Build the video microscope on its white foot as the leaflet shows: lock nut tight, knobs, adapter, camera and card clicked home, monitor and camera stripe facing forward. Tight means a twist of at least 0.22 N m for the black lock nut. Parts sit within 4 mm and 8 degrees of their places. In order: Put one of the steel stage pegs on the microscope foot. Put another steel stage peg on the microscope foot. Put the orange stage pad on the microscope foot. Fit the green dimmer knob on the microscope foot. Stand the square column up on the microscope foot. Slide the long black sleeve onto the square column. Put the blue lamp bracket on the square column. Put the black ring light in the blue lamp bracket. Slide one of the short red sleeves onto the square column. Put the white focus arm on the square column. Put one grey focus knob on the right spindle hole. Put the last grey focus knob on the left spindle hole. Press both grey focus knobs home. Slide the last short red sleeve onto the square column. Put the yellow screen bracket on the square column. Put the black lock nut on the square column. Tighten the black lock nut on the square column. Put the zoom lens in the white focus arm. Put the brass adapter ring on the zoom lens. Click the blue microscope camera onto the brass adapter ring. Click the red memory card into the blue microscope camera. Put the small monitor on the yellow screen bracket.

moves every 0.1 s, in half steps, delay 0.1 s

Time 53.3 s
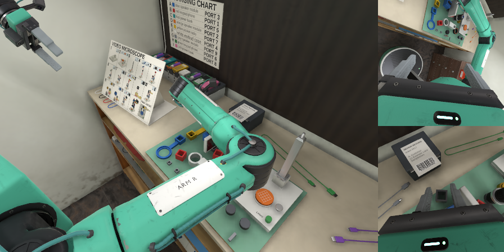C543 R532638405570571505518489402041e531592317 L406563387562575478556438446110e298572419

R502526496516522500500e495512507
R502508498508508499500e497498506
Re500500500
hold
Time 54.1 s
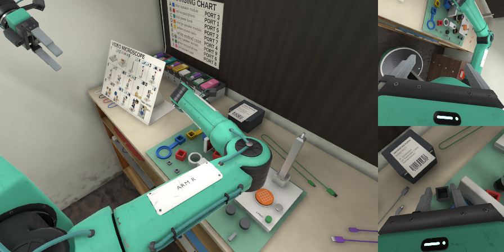C543 R532644405571571504506500400041e530595318 L406563387562575478556437446110e298572419

R500520498
R500520498
R500518498
R500512498
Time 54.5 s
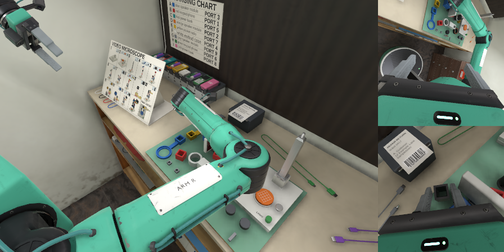C543 R532649405570571503505499400041e530597318 L406563387562575478556437446110e298572419

R500506498500500500460
hold
hold
hold
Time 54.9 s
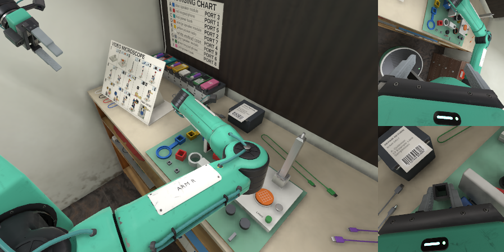C543 R532651405570571503506499400032e530598318 L406563387562575478556437446110e298572419

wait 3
R500492498
R500482498
R500458498500496500500
R500432498500490502500
R503406494500486502500
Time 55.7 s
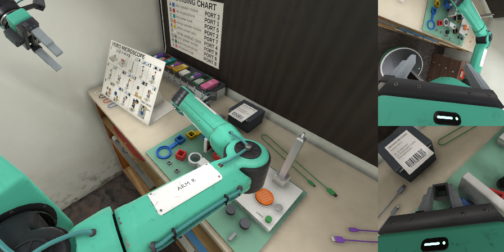C543 R532646405570571504507499400032e530596318 L406563387562575478556437446110e298572419

R511392485500482502500
R523392468500480502500
R535406450500482502500e535452426
R548420435500482502500
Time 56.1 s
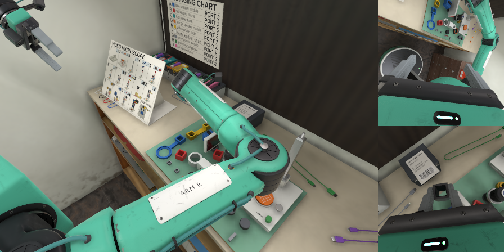C543 R535625402568572513520499402032e535586309 L406563387562575478556437446110e298572419

R555434424500482502500
R558442420500480500500
R558444418500480500500
R560444417500482500500
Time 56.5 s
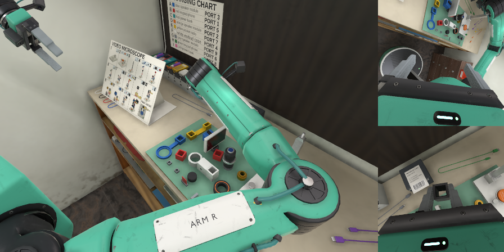C543 R546609386564573523534500406032e543579286 L406563387562575478556437446110e298572419

R558444420500482500500
R558444420500482500500
R556444420500482500500e498496398
R556442420502480498500e492500402
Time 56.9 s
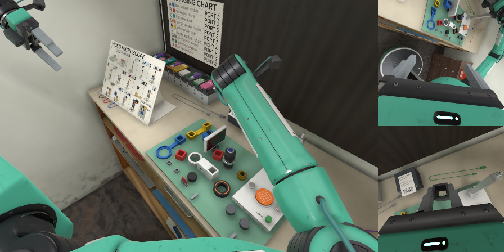C543 R559597368560573533548500412032e545579262 L406563387562575478556437446110e298572419

R556446420502482498500e489508409
R551456426502484498500e486508425
R544466437502486498500
R530488457500490498500
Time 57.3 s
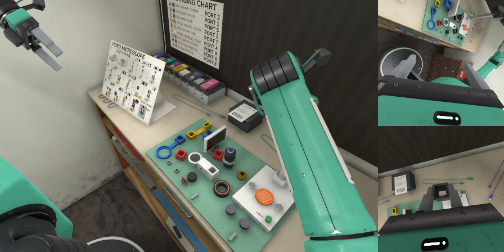C543 R572586351555572542560500420032e543579241 L406563387562575478556438446110e298572419

R515502474
R507504489500498500500
R500500496
hold
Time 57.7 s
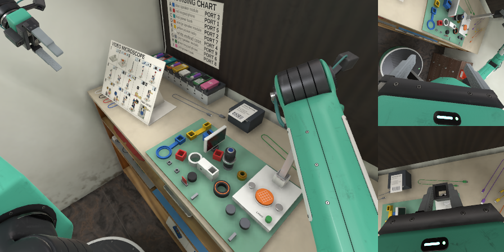C543 R577585344554572545564500423032e541581234 L407563387562575478556438446110e298572419

hold
R496508498500500498500
R496518498
R498522498
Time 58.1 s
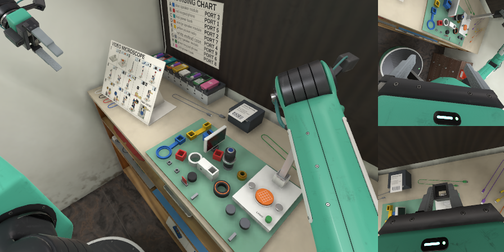C543 R576586344554571545564500423032e541582233 L406563387562575478556438446110e298572419

R498520498
R496520498
R496526498
R498552498
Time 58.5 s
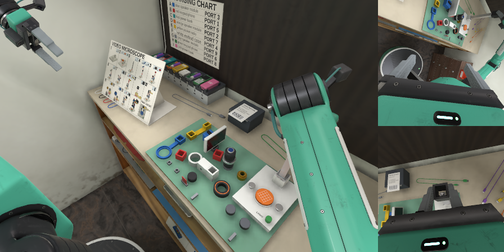C543 R576591344554571545564500423032e540583232 L406563387562575478556438446110e298572419

R498578498502500500500
R498592498
R498590498
R498590500
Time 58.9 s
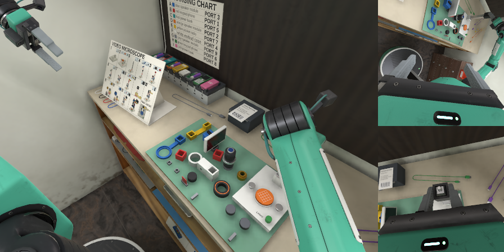C543 R576607344554571545564500423032e539586228 L406563387562575478556438446110e298572419

R498586500
R496576498
R496562498
R498546498
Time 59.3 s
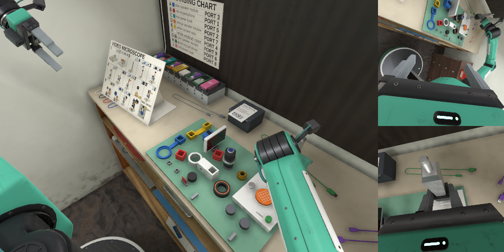C543 R577627344554571545564500423032e539589227 L406563387562575478556438446110e298572419

R498530498
R498518498
R496512498
hold
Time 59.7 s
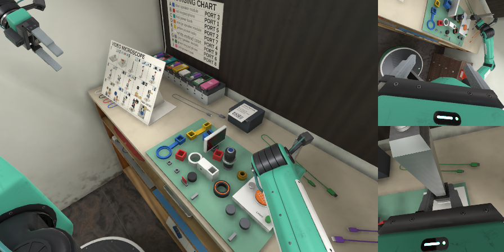C543 R577635344554571545564500423032e539590227 L406563387562575478556438446110e298572419

hold
hold
R498500500500500502515
hold
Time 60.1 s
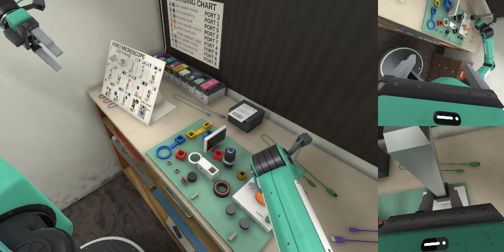C543 R576635344555571545564500423032e539590227 L406563387562575478556438446110e298572419

hold
hold
hold
R498494496
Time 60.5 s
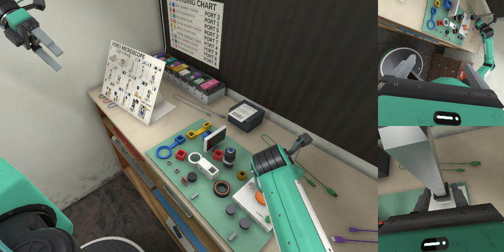C543 R576636344554571545564500423047e539590227 L406563387562575478556438446110e298572419

R493488493
R485480487
R478474484
R478472482
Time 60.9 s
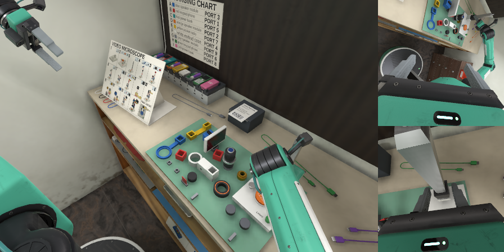C543 R574633342554571545564500423047e538590225 L407563387562575478556438446110e298572419

R467474487
R443480496498498500500
R419492510
R396506527500498500500e516496539 Le502500500
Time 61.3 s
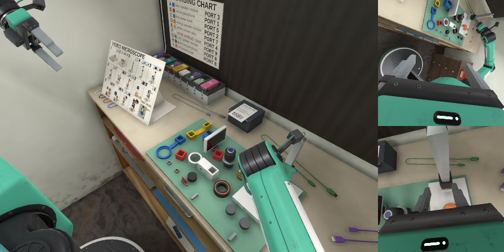C543 R565629340554571545564500424047e537589223 L406563387562575478556438446110e298572419

R383516536500498502500
R383518538498498502500
R386522542
R388522548498496500500
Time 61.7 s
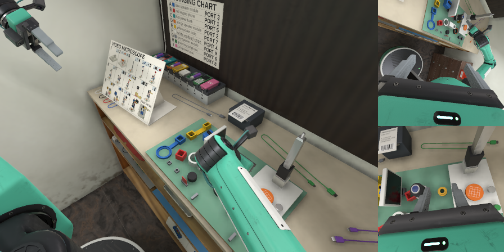C543 R540632349552572545565500424047e541589234 L406563387562575478556438446110e298572419

R393522555e521508625
R398522567498498502500e514508639
R407520578498498502500e505510644
R416522587e493514645
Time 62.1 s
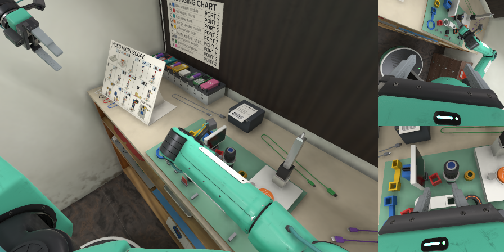C543 R517638363551573546567500426047e546591261 L406563387562575478556438446110e298572419

R421522592500496502500e478514643
R423522594
R427520592
R434522585498498500500
